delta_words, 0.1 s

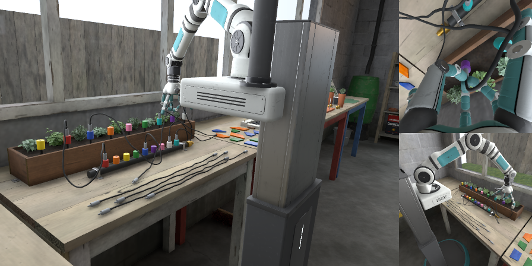R -123 286 1498, 0 100 1, -79 0 62, 5, tips 0 -9 132, 110 -36 131, 6 8 132, -7 9 134, -109 -36 132. Base. Camera 455, 1 25 97, 100 -5 0

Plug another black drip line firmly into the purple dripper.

R right 1 down 10 near 2 tipaway 0 close 5t500504498i497501503m497497498r504495496l502501502 B500500500
